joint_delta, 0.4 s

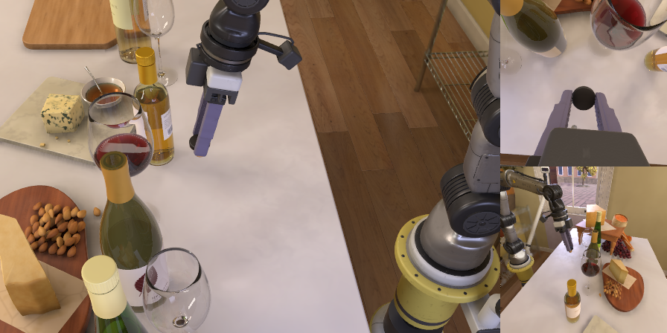R joints 8 5 3 92 2 66 -9, 413 -51 231, 25 0 -97, 0 -100 0, 27. Camera 415 503 754, -9 -68 -72, -99 10 3

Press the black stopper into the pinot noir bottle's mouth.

R432622426268484683574473
